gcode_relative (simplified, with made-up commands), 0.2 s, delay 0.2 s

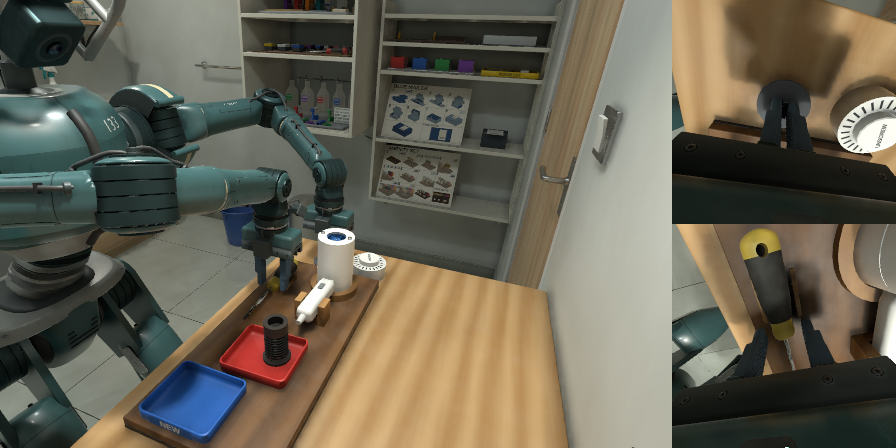R 326 196 47, -1 -1 -100, 100 0 -1, 41. L 372 374 25, 0 -2 -100, 100 1 0, 8. Base. Camera 691 -402 508, -32 84 -43, 93 37 3

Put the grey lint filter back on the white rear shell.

T1 G91 G1 X0.5 Y-19.0 Z11.2
T2 G91 G1 X0.0 Y0.0 Z0.0 A0.0 B0.0 C0.0 S0.3
